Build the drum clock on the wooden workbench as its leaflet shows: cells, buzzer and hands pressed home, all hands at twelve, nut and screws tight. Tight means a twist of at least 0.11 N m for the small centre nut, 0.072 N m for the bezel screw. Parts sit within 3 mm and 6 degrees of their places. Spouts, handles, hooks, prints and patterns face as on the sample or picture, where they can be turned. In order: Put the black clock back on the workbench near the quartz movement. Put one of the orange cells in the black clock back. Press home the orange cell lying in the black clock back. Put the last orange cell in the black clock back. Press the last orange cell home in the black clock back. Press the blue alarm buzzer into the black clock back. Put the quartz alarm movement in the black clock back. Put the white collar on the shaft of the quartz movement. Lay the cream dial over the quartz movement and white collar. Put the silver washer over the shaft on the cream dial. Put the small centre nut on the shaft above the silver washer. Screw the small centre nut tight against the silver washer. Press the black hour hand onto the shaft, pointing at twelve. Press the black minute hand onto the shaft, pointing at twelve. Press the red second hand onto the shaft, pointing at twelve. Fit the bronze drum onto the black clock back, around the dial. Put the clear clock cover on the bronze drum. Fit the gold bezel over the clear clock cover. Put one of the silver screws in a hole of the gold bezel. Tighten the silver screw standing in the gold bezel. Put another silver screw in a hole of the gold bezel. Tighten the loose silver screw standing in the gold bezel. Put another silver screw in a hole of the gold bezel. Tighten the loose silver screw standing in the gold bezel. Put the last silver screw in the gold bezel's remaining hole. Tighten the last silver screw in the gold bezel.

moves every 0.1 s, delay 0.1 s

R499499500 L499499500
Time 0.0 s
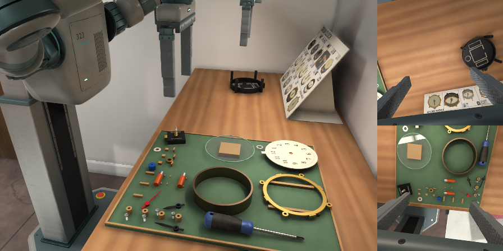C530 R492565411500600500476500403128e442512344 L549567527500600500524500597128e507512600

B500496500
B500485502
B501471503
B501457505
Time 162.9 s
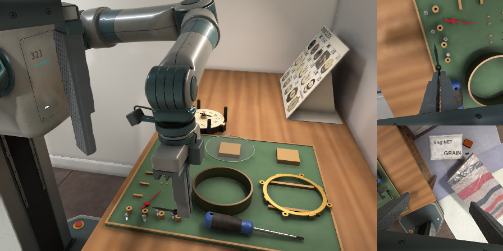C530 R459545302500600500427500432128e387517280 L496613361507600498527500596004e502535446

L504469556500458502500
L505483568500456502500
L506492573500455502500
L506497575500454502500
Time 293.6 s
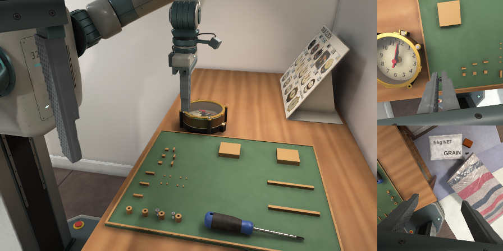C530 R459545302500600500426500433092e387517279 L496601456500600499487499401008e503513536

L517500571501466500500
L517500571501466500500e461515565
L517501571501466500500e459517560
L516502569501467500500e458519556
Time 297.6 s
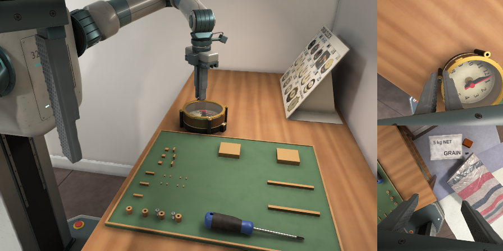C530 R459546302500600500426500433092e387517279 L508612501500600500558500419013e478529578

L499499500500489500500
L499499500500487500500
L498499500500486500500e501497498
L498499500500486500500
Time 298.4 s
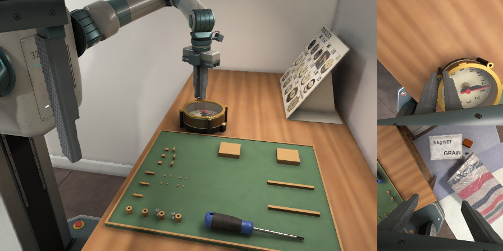C530 R459545302500600500426500433092e387517279 L508612501500600500577501436013e478529578

L498500499500486500500
L498499499500486500500
L498499500500486500500
L498499500500486500500e500497500
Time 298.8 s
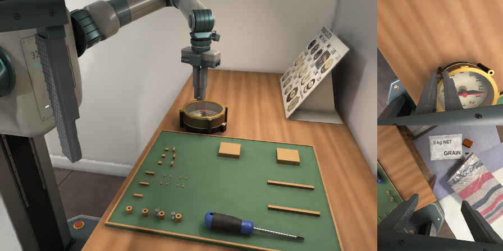C530 R459545302500600500426500433092e387517279 L508612500499600500587501450013e478529578

L498499500500486500500
L498499500500486500500
L498499500500485500500
L498499500500485500500
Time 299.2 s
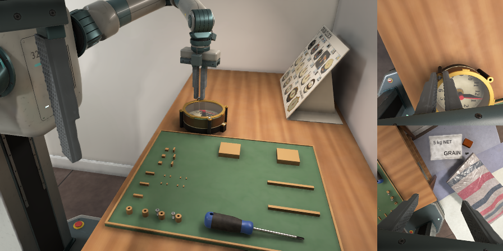C530 R459545302500600500426500433092e387517279 L507612500499600500593501464013e478528578

L498499500500488500500
hold
hold
hold
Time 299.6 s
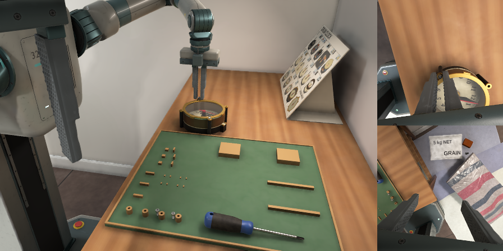C530 R459545302500600500426500433092e387517279 L507612500499600500598501478013e478528578

hold
L500500500499522500487e501498498
L500500500499545500500
L499499500499563500500
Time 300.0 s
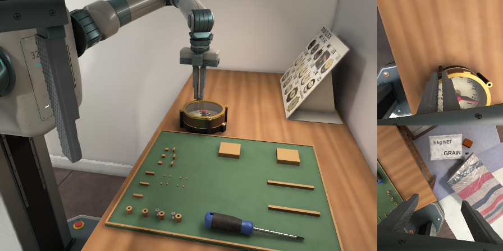C530 R459545302500600500426500433092e387517279 L507612500499600500595501468008e478528578

L499499500499570499500
L500499500499572499500e501502499
L499499500499572499500
L500499500499572499500
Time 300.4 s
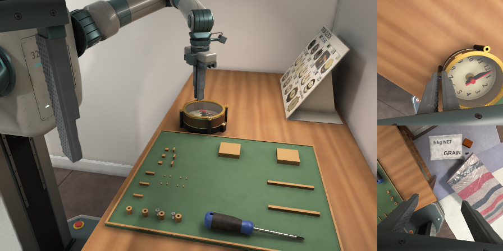C530 R459545302500600500426500433092e387517279 L507612500499600500545500411008e478529578

L499499500499572500500e501503500
L499500500499573500500
L499500500499573500500
L499500500499573500500e500503501
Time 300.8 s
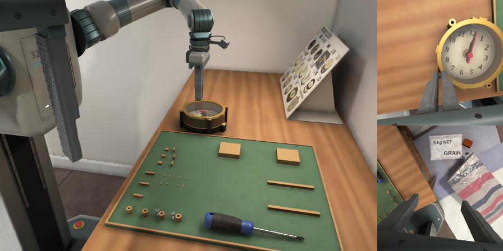C530 R459545302500600500426500433092e387517279 L507612500499600500466500406008e478530578

L499500500499572500500
L499500500499572500500
L499500499499572500500e501503500
L499500499499573500500
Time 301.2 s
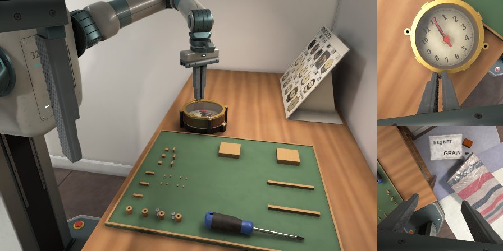C530 R459545302500600500426500433092e387517279 L507612500500600500408500460008e478531579

L499500499499573500500
L499500500499573501500e501501499
L499500500499572501500
L499500500499572501500
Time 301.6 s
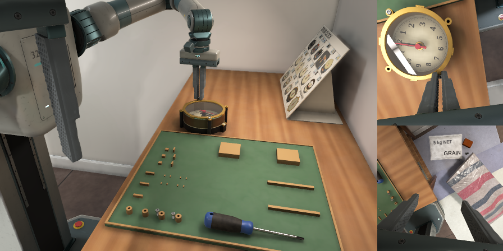C530 R459545302500600500426500433092e387517279 L507612500500600500408500540008e478532579

L499500500499572500500
L498500500499573500500e501502499
L498500500499573500500
L498500500500572500500
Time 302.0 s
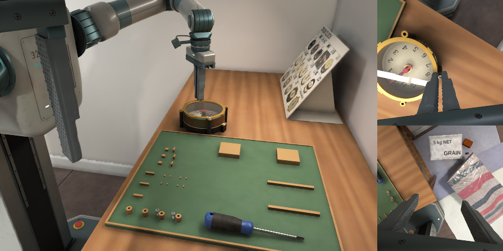C530 R459545302500600500426500433092e387517279 L507612500499600500466500594008e478533579

L498500500500572500500e502502499
L498500500499572500500
L499500500499569500500
L499500500499550500500
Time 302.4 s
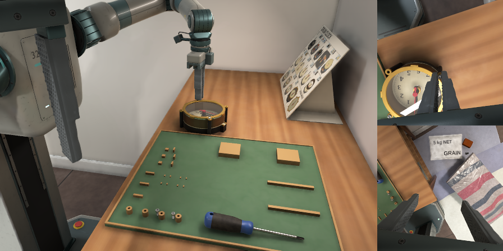C530 R459545302500600500426500433092e387517279 L507612500500600500545500589008e478533579

L499500500500528500500
L499500501500511500500
hold
hold
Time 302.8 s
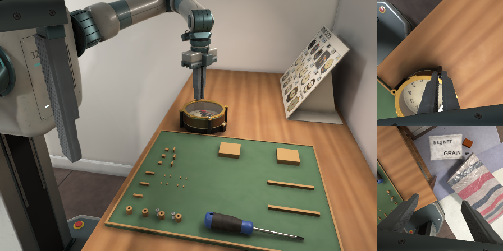C530 R459545302500600500426500433092e387517279 L507612500500600500572500569008e478534579

hold
L499500501500478500510e501496498
L499500501500455500505
L499500500500437500500
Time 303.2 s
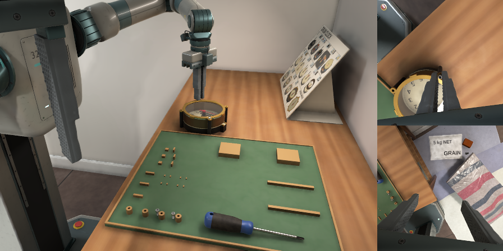C530 R459545302500600500426500433092e387517279 L507612500500600500564500577015e478534579

L499499500500431500500e501496498
L499499500500429500500
L499499500500428500500
L499499500500428500500e501497498
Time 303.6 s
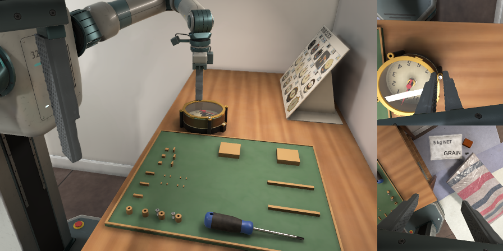C530 R459545302500600500426500433092e387517279 L507612500500600500493500600013e478533579

L499499501500428500500
L499499501500428500500e500494498
L499499501500428500500
L499499501500429500500
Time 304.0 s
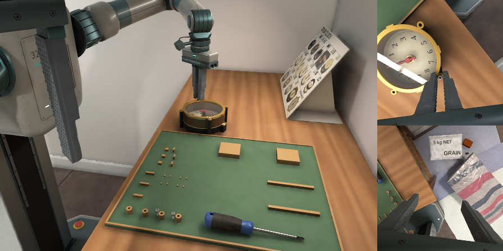C530 R459546302500600500426500433092e387517279 L507612500500600500423500564013e478532579

L499499500500429500500e501497498
L499499500500428500500
L500499500500428500500
L499499501500428500500e501496497
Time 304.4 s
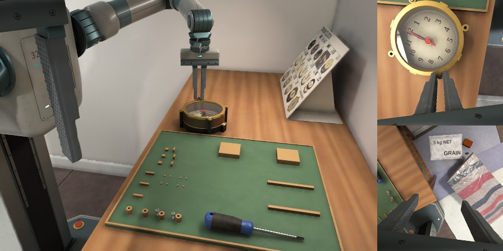C530 R459545302500600500426500433092e387517279 L507612500500600500401500488013e478531579

L499500501500428500500
L499499501501428500500
L499499500501428500500e502497498
L500499500500429500500
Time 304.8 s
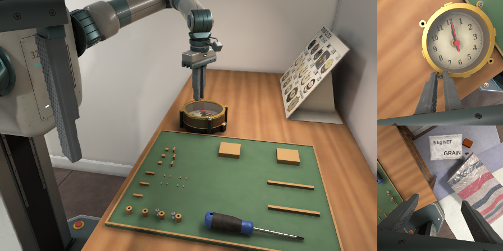C530 R459545302500600500426500433092e387517279 L507612500500600500440500420013e478531579

L500499500500429500500e501494497
L499499501500428500500
L499499501501428500500
L499500501501428500500e501496499
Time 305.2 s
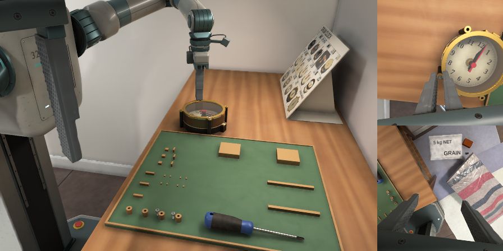C530 R459545302500600500426500433092e387517279 L507612500499600500516500401013e478529578

L499500500500428500500
L499499500500428500500
L499499500500432500500e501496498
L499499501500451500500
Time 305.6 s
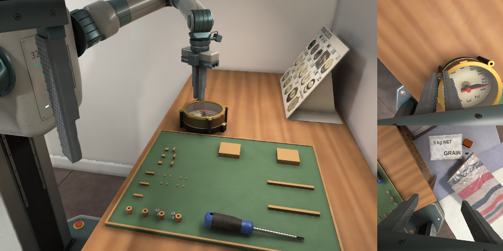C530 R459545302500600500426500433092e387517279 L507612500500600500583500444013e478529578

L499499501500473500500
hold
L499500500500497500500
hold
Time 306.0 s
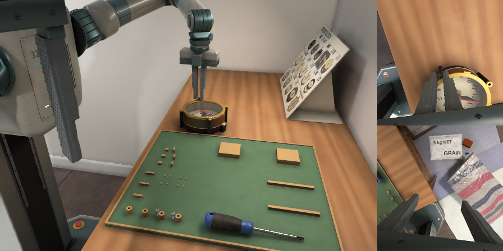C530 R459545302500600500426500433092e387517279 L507612500500600500596500474013e478528578

hold
hold
L499499501500523500487
L499499501500545500500
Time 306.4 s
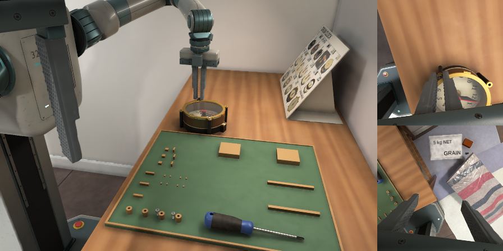C530 R459546302500600500426500433092e387517279 L507612500500600500596500473013e478528578

L499499501500563500500e501502500
L500499501500569500500
L500499501500571500500
L500499500499572500500e501502500
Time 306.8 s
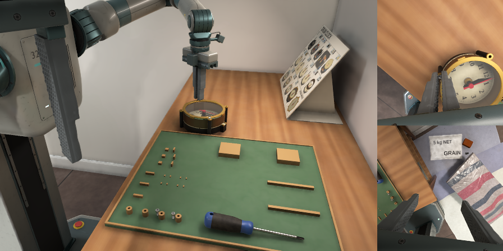C530 R459546302500600500426500433092e387517279 L507612500499600500559500419008e478529578

L499499500499572500500
L499499500499572500500
L499499500499572500500e500501501
L499499500499572500500
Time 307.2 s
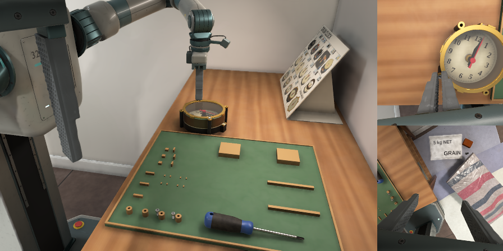C530 R459545302500600500426500433092e387517279 L507612500499600500482500402008e478530578

L499499500499572500500
L499499500499572500500e500502501
L499499500499572500500
L499499500499572500500
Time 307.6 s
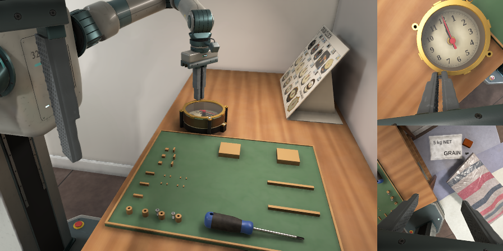C530 R459545302500600500426500433092e387517279 L507612500499600500416500445008e478531578

L499499499499572500500e501503500
L499499500499572500500
L499499500499572500500
L499499500499572500500e500501500
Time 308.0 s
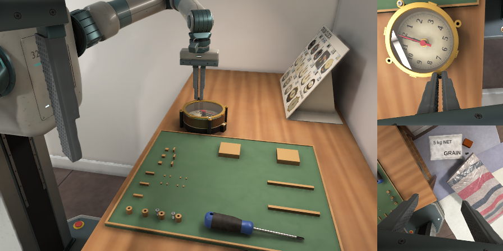C530 R459545302500600500426500433092e387517279 L507612500500600500403500523008e478531579

L499499500499572500500
L499499500499572500500
L499499500500572500500
L499499500500572500500e502502499
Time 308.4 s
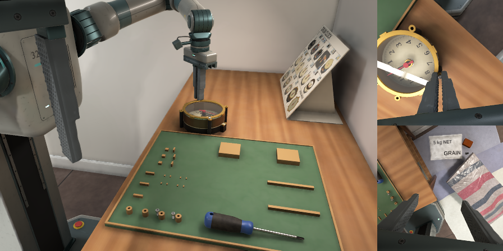C530 R459546302500600500426500433092e387517279 L507612500500600500450500586008e478532579

L499499500500572500500
L499499500499572500500e501500499
L499499500499572500500
L499499501499569500500
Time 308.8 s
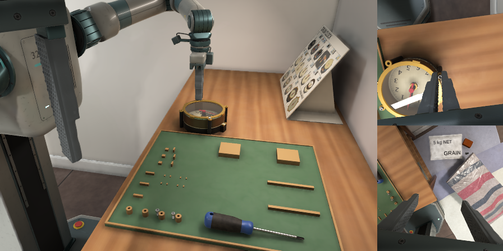C530 R459545302500600500426500433092e387517279 L507612500499600500528500596008e478533579

L499499501500550500500
L499499501500528500500
hold
hold
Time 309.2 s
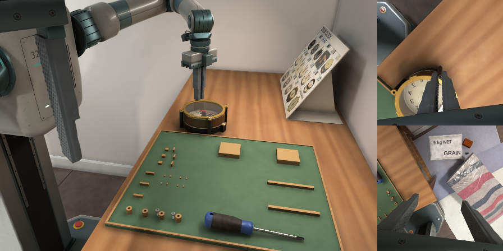C530 R459545302500600500426500433092e387517279 L507612500499600500573501569008e478535579

hold
hold
L499499501500478500510e501495497
L499499501500455500505
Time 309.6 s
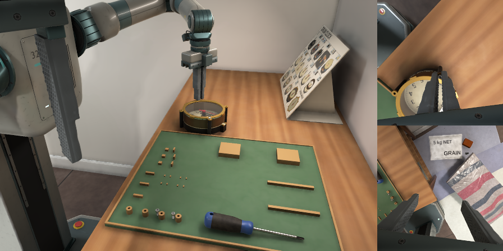C530 R459546302500600500426500433092e387517279 L507612500499600500573501568012e478535579

L499499500500437500500
L500499500500431500500e501497498
L500499500501429500500
L500499500501429500500
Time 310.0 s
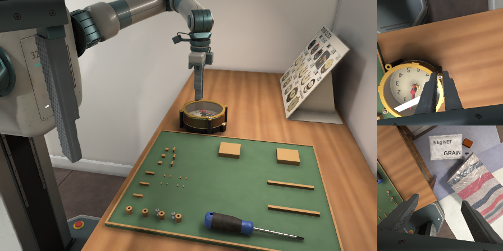C530 R459545302500600500426500433092e387517279 L507612500499600500515500599013e478534579

L499500501501429500500e501497499
L499500501500429500500
L499499501500428500500
L499499500500428500500e501497498
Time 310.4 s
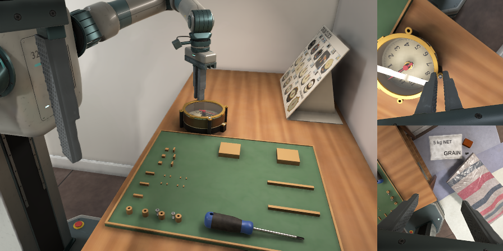C530 R459546302500600500426500433092e387517279 L507612500499600500440500580013e478533579

L499499500500428500500
L499499500500428500500e501495497
L499499501500428500500
L499499501501429500500
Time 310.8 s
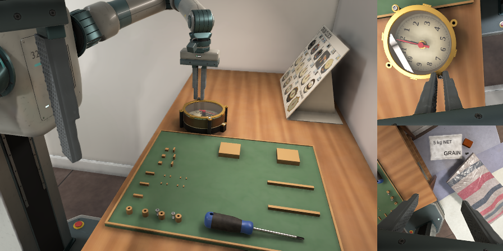C530 R459545302500600500426500433092e387517279 L507612500499600500401499511013e478532579

L499500501501429500500e502497497
L499500500501429500500
L499499500500428500500e500494498
L499499500500428500500
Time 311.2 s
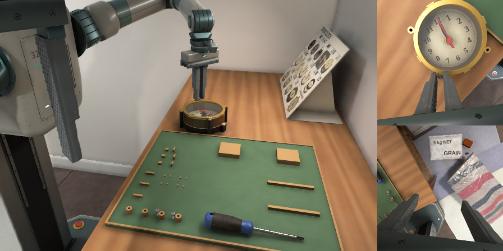C530 R459546302500600500426500433092e387517279 L507612500499600500423499436013e478531579

L499499501500428499500
L499499501501429500500
L499500501501429500500e501497499
L499500501501429500500
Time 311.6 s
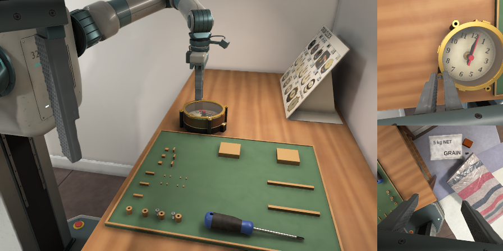C530 R459545302500600500426500433092e387517279 L507612500499600500503500400013e478530579

L500499500500428500500e500493498
L499499500500428500500
L499499500500428500500
L499499500501432500500
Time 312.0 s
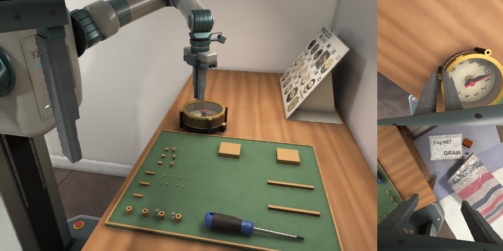C530 R459546302500600500426500433092e387517279 L507612500500600500567500426013e478529578

L499500501501451500500
hold
L499499501500489500500
hold
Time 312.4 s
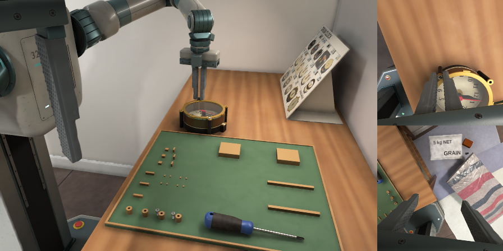C530 R459545302500600500426500433092e387517279 L507612500500600500595501469013e478529578

hold
hold
hold
L500500500500523500487e501496499
L500500500500545500500
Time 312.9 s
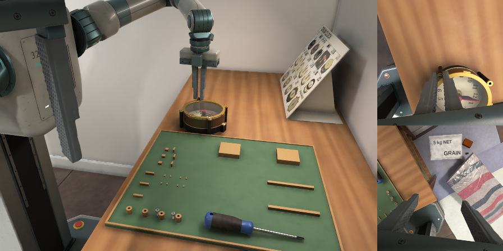C530 R459545302500600500426500433092e387517279 L507612500499600500596501471013e478529578

L499500500499563500500
L499500500499569500500e501503500
L499500500499571500500
L499500500499572499500
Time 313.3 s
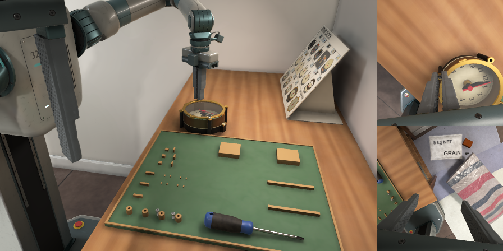C530 R459545302500600500426500433092e387517279 L507612500499600500564500424008e478529578

L499500500499572499500e501503499
L499500500499572500500
L499500500499571500500
L499500500499571500500e501503499
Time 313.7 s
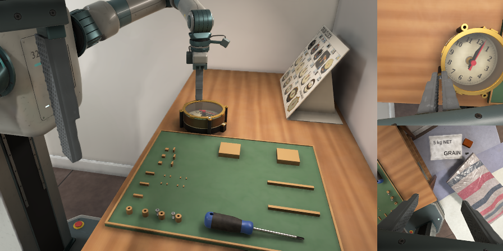C530 R459545302500600500426500433092e387517279 L507612500500600500489500401008e478530578

L499500500499571500500
L499500500499572500500
L499500500499572500500e501503500
L499500501499572500500
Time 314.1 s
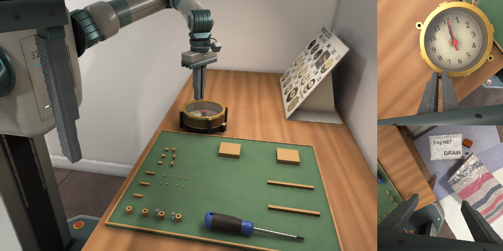C530 R459546302500600500426500433092e387517279 L507612500500600500421500439008e478531579

L499500501499572500500
L499500501499571500500e500503500
L499500501500571500500
L500500501500571500500
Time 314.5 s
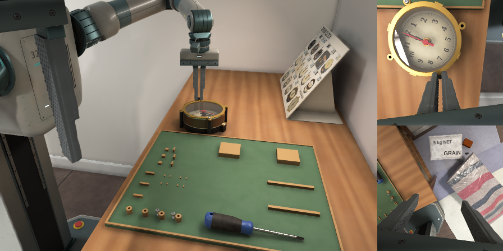C530 R459546302500600500426500433092e387517279 L507612500500600500401500515008e478532579

L500500500500572500500e502500499
L500500500500572500500
L500500500500572500500
L500500500499572500500e501502500
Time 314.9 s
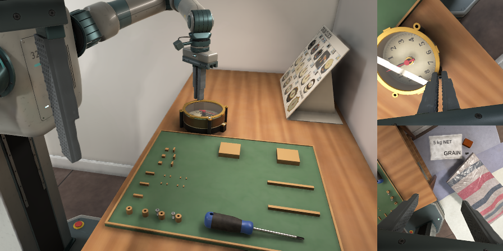C530 R459545302500600500426500433092e387517279 L507612500499600500442500582008e478532579

L500500500499572500500
L500500500499572500500
L500500500499572499500e500501500
L500500500499568499500
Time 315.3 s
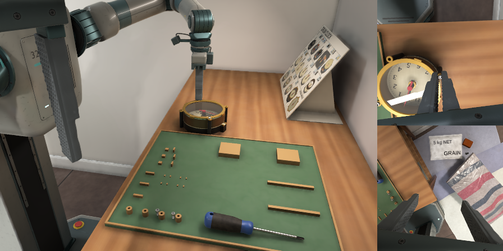C530 R459545302500600500426500433092e387517279 L507612500499600500520500598008e478533579

L500500500499549499500
hold
L500499500500511500500
hold
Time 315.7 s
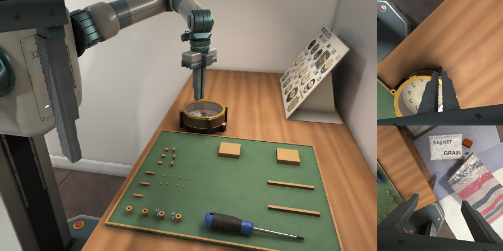C530 R459545302500600500426500433092e387517279 L507612500499600500572500569008e478534579

hold
hold
hold
L499499500500477499510
